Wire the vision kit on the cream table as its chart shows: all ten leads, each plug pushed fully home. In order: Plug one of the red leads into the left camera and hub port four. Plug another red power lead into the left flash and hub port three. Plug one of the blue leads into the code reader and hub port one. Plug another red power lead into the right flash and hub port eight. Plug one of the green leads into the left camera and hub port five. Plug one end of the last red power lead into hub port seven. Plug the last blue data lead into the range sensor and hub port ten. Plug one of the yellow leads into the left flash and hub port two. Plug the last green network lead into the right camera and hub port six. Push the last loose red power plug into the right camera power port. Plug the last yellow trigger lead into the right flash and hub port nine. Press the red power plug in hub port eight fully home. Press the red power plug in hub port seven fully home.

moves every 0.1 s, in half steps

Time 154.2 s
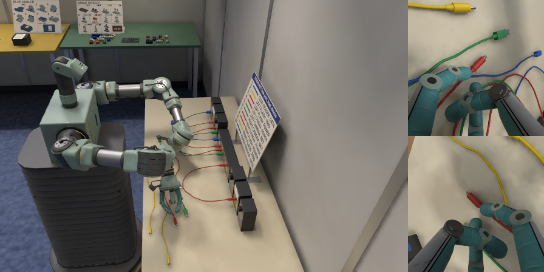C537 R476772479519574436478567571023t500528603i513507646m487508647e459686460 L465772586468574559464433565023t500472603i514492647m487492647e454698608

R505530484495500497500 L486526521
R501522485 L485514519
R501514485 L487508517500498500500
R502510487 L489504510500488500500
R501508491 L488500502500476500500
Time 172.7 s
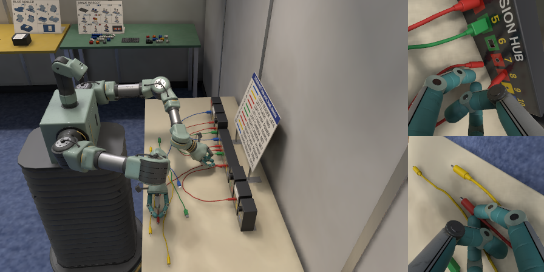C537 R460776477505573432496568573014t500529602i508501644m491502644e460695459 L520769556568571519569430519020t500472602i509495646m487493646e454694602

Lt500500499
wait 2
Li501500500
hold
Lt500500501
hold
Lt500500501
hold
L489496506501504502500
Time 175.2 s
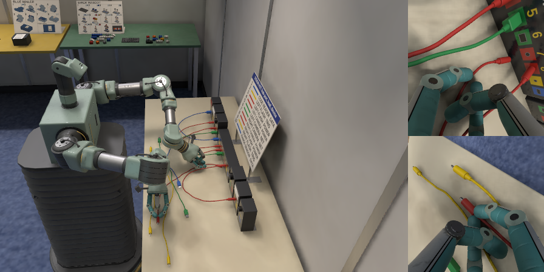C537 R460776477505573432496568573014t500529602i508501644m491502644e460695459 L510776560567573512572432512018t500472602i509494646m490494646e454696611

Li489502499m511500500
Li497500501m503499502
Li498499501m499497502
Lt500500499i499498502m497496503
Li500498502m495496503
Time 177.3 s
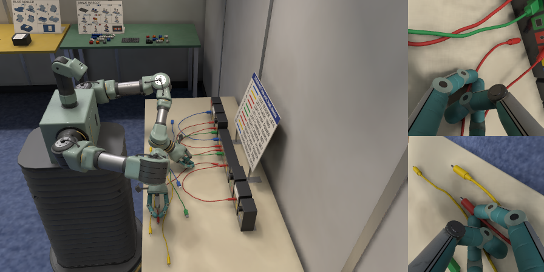C537 R460776477505573432496568573014t500529602i508501644m491502644e460695459 L494777560568573511572431511013t500472601i505497648m491498648e453693611

hold
hold
hold
hold
Li509495500m494497500
Lt500500501m491495500
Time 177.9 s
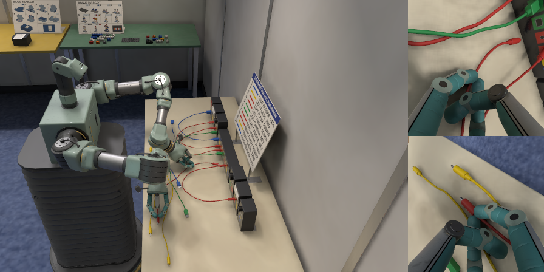C537 R460776477505573432496568573014t500529602i508501644m491502644e460694459 L494777560568573511572432511014t500472601i506497647m490498648e453693611

hold
Li510493501m490492502
Li511490503m492492504
Li511488505m496492505
hold
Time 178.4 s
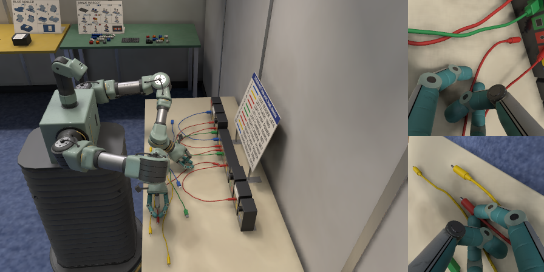C537 R460776477505573432496568573014t500529602i508501644m491502644e460694459 L494776560568573511572432511025t500472602i515493646m484496648e453693611

Lt500500498i496500502m504501501
Li490503500m506502500
Lt500500499i489501500m507502499
Li488500500m508500500
Lt500500501i494495501m504497500
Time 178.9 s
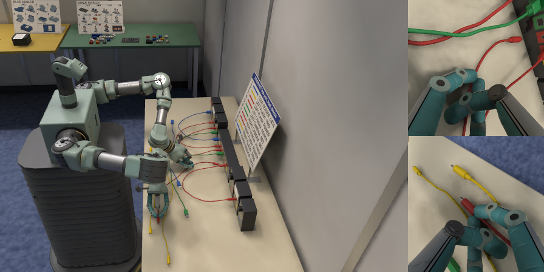C537 R460776477505573432496568573014t500529602i508501644m491502644e460694459 L494777560567573511572432511013t500472601i505498647m491499648e453693611

Lt500500502i502491503m500494501
hold
L507498502500504500500
L526494502500508500500
L547492504500512500500t500500499i509497501m495499501
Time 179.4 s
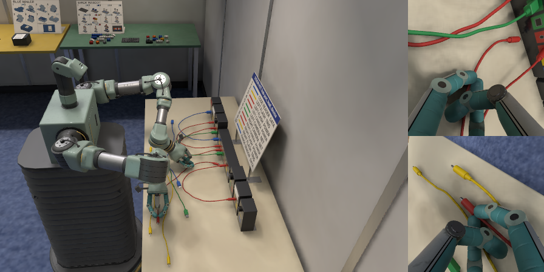C537 R460776477505573432496568573014t500529602i508501644m491502644e460694459 L495776560568573510572432510014t500472603i505495647m491496648e453693611

L571494506498516501500t500500498i511499500m491500501
L583496509498520501500i513502499m495501500e496516535
L587494508498524501500i512501499m499500499
L584494507500526500500t500500501i502499501m502500500
L577496503499526498500i497498501m502498499
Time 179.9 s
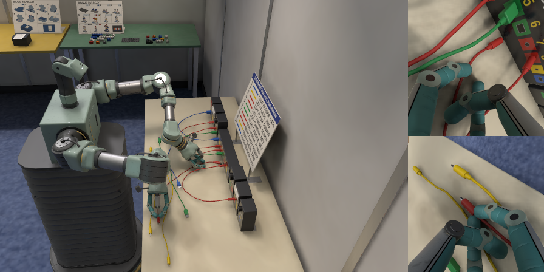C537 R460776477505573432496568573014t500529602i508501644m491502644e460694459 L510776560568574501574432500026t500471601i519495647m486496648e453695617

L566500502499520498500t500500502i494498500m501497499
L553506502499514498500i497499500
L538508500i499499500m499498499
L521506501
L509504501500502500500m500498500
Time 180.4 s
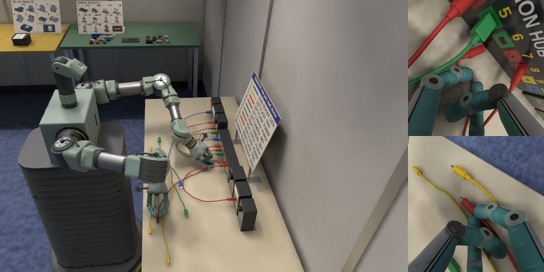C537 R459776477505573432496568573014t500529602i508501644m491502644e460694459 L520776560568573494573432493021t500471603i512494646m487494647e453699619

Lm500498500
L501504502
Lt500500499
L499504503
L487502500500496500500
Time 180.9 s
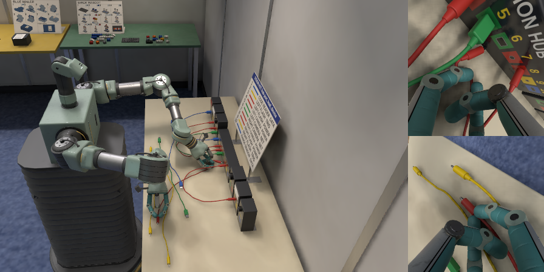C537 R459776477505573432496568573014t500529602i508501644m491502644e460694459 L521776560568573494573432493021t500471602i511494646m487494646e453699619

L470500499500490500500
L451500497500486500500t500500501i502498501e502490487
L434498496500482500500e501484485
L425498497500482500500t500500499e501484485
L423498495500482500500i502497501e502486480
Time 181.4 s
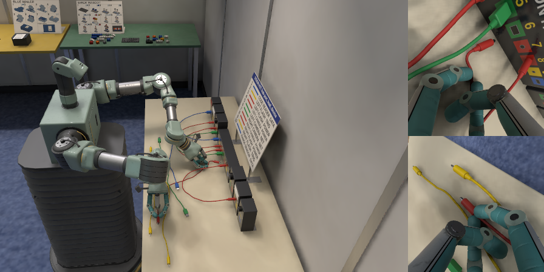C537 R460776477505573432496568573014t500529602i508501644m491502644e460694459 L511776560568573500573432500021t500471602i513494646m487494646e453696617

L423500495500484500500i502496501e502488480
L425500495500486500500i503495502e503490476
L424500493500490500500t500500501i503494502e502490480
L424500491500492500500i503493502e503492476
L424500491500492500500i503492502e503492476
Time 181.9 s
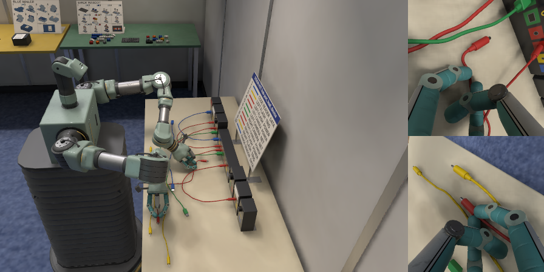C537 R460776477505573432496568573014t500529602i508501644m491502644e460694459 L497776558568573505573432506023t500471602i514493647m488494646e453693613

L425500490i502492502e503496476
L434502492501494502500i502491502e502496474
L444502495i501491501
L461502496
Li500491502
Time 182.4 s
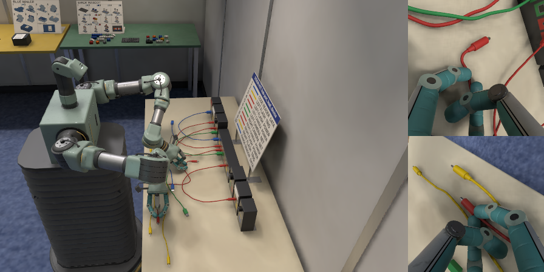C537 R460776477505573432496568573014t500529602i508501644m491502644e460694459 L486776557568573508573432508023t500472602i513492646m487494646e453691609

Li501492503
hold
Li503493503
Li504493503
L497492503i505493503
L497472505499502503500i506493503
L496458520498506507500i506493503
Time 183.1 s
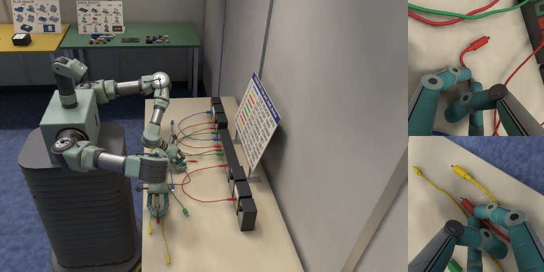C537 R460777477505573432496568573014t500529602i508501644m491502644e460694459 L486775557567573508573432508024t500472602i514490648m487493646e453690609

L496452539499516515500i505497502
L494458552499522521500i499504499
L494466554499524521500i496506497
L495476544499518517500
hold
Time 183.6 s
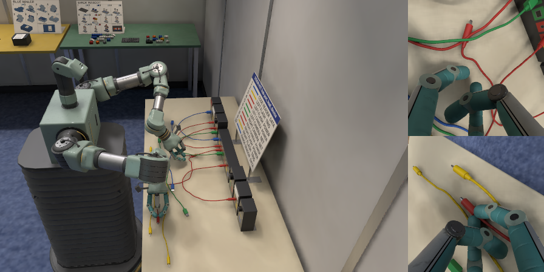C537 R460776477505573432496568573014t500529602i508501644m491502644e460694459 L485768565559581500581441499025t500471602i515491647m487492647e449684625

L497492511499506504500
hold
hold
hold
R497484497500504500500 L497494499500486500500
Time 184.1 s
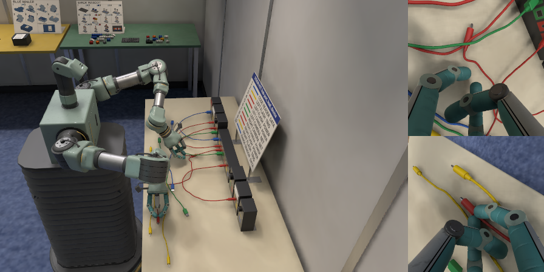C537 R460776477505573432496568573014t500529602i508501644m491502644e460694459 L485767566557582498582443497024t500471602i514492647m487492647e448684628

R494472489500508500500 L498492494500474500500e510492459
R491464478500512500500 L498488486500460500500
R487468466500514500500 L498490482500454500500
R482476451498516501500 L498492480500450500500
R478482438498520501500 L498494480500450500500
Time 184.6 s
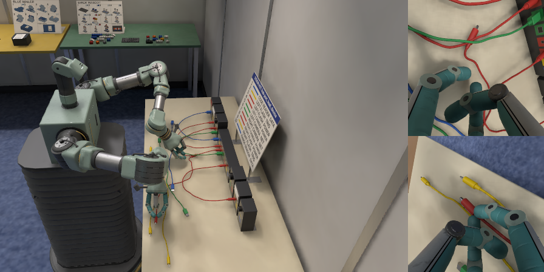C537 R458772473500573432501568573014t500529602i508501644m491502644e457690454 L485766564556582511580443516024t500471602i514492647m487492647e450682618

R474486426498522501500 L498496480500448500500
R473488423500522500500 L498496480500448500500
R471490423500520500500 L498496480500448500500
R472492425500520500500 L496498480500450500500
R473494429500520500500 L496498482500450500500
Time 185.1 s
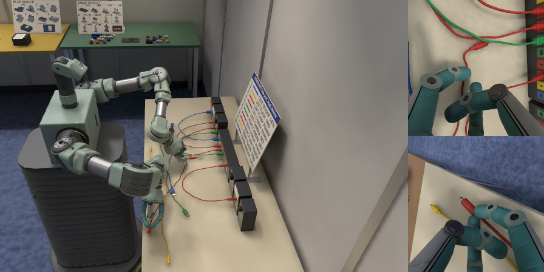C537 R453770458490573433511568572014t500529602i508501644m491502644e448689439 L485766561548582530570443543024t500472602i514492647m487492647e452684605

R473494431498520501500 L496498482500452500500
R478494440498518501500 L499498484502456499500
R480494450498514501500 L498498488502464499500
R488494468 L498498492500476500500
L499498498499488498500
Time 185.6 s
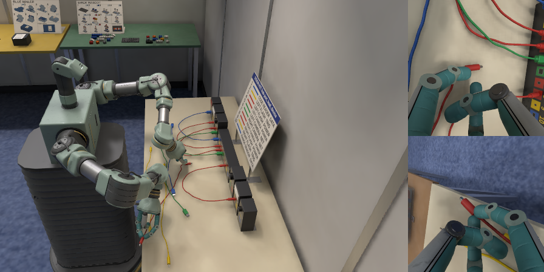C537 R449769446482573434519568570014t500529602i508501644m491502644e439688429 L484766558538582543555443560024t500471602i514492647m487492647e453686595

hold
hold
hold
hold
L490496501500514500500
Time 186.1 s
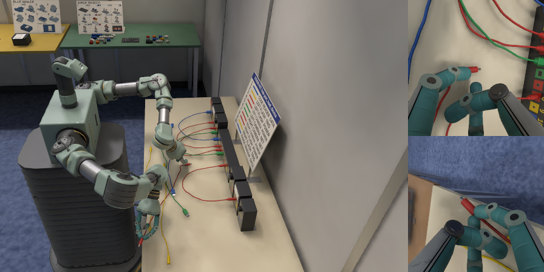C537 R449769445482573434519569570014t500529602i508501644m491502644e439688429 L485766558538582543554443562024t500471602i514492647m487492647e453686595

L484496503500528500500
L480496502500540500500
L478496503500546500500
L478496503500546500500
L478496503500548500500
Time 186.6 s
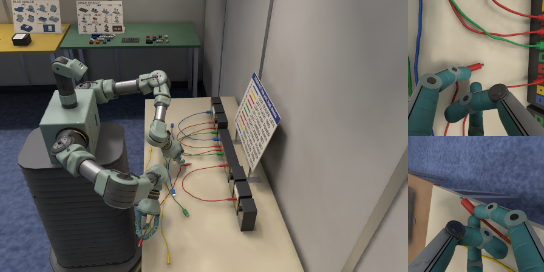C537 R448769445482573434519569570014t500529602i508501644m491502644e439688429 L482766558546582535565442549024t500472602i514492647m487492647e452684600

L480496502500546500500
L480498502498546501500
L480498502498546501500
L480498504498544501500
L484498503500532500500
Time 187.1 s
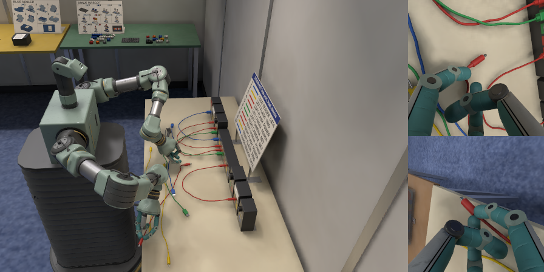C537 R449769445482573434519569570014t500529602i508501644m491502644e439688429 L479766557554582518578443526024t500471602i514492647m487492647e451682608

hold
hold
L498496501500502500500
hold
hold
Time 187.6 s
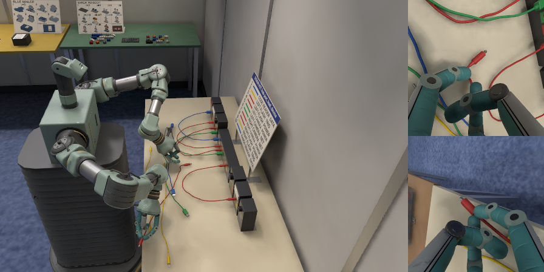C537 R449769445482573434519569570014t500529602i508501644m491502644e439688429 L478766557556582512580443517024t500471602i514492647m487492647e451682610

L513510506501494496500
L526524508501488491500
L535540510503484491500
L532546509501488491500
L523542507
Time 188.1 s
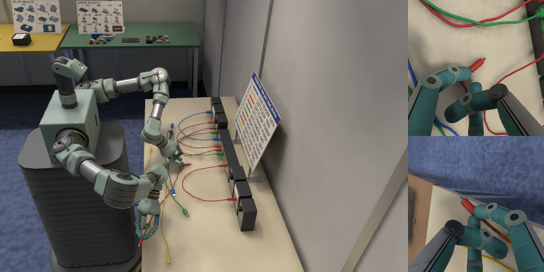C537 R449769445482573434519569570014t500529602i508501644m491502644e439688429 L482771558558580517577439522024t500471602i514492647m487492647e452686607

L514532506
R496496501 L508522504
L503516503
L501512502500500500500
L501510502
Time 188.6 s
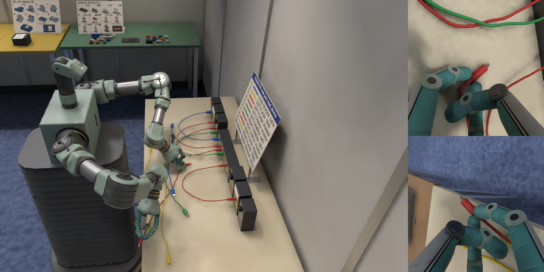C537 R448769445482573434519569570014t500529602i508501644m491502644e439688429 L485776559559579518575438523023t500472602i514493646m487493646e453691607

Li499500500
Li499498501m499498501
Li499496502m497496502
Li500493503m496494503
Li501491503m495492503
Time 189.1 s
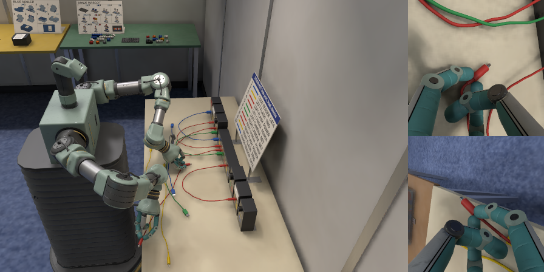C537 R448769445482573434519569570014t500529602i508501644m491502644e439688429 L485776559559579518575438523021t500472602i512495646m488494646e453691607

Li503489503m494490504
hold
Li483509489m516509491
Li482510489
Li484510489
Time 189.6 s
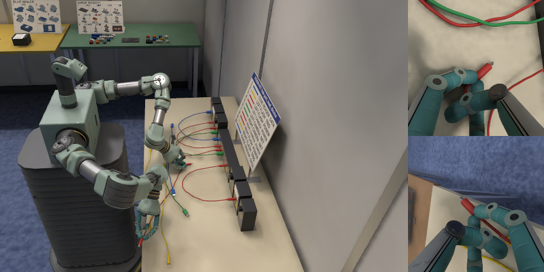C537 R449769445482573434519569570014t500529602i508501644m491502644e439688429 L485777559559579518576439523013t500471602i506499643m491499644e454691607

Li490503494m511502494
Li490500495m511499495
Lt500500499
Lm510499496
hold
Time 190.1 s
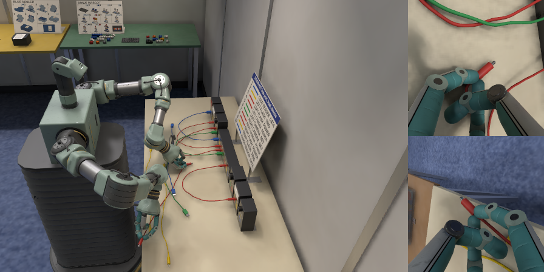C537 R448769445482573434519569570014t500529602i508501644m491502644e439688429 L485777559559579518575438523013t500471601i506499643m492499644e454691607

hold
hold
hold
Lt500500501i510494501m491495499
Li509495499
hold
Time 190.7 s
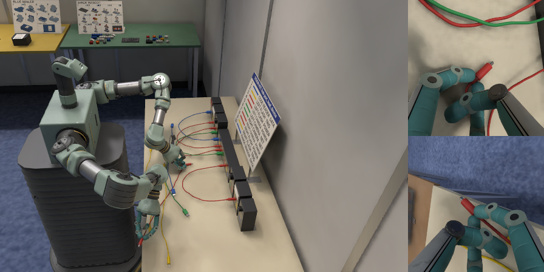C537 R448769445482573434519569570014t500529602i508501644m491502644e439688429 L485777559559579518576439523022t500472602i512495642m486495642e454691607

Li508496501m494496501
Lt500500499i502498503m500498502
Li499499504m505499503
Li493500502m511501501
Li490500501m511500501
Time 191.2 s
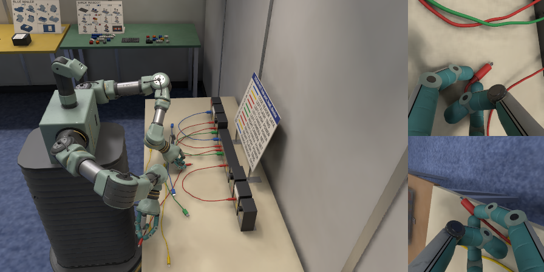C537 R448769445482573434519569570014t500529602i508501644m491502644e439688429 L485777559559579518575438523022t500471601i514495645m487495645e453691607

Li491498501m509499501
Lt500500501i496496502m502498502
Li500493502m497496502
Li504491501m491494500
Li506497499m492498499
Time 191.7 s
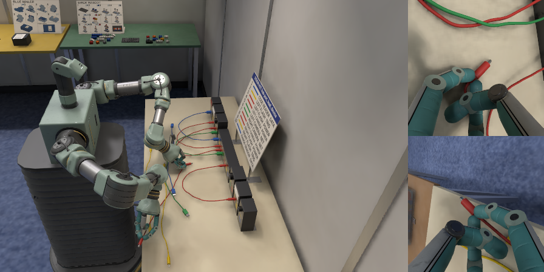C537 R448769445482573434519569570014t500529602i508501644m491502644e439688429 L485777559559579518575438523017t500471602i510495646m490495646e453691607

Li509496499m490498499
Lt500500499i510497499m489498499
Lt500501498i511495500m490497500
L496500501501498497500i509495503m494496502
L496502501504494492500i505495505m501496504e502500472
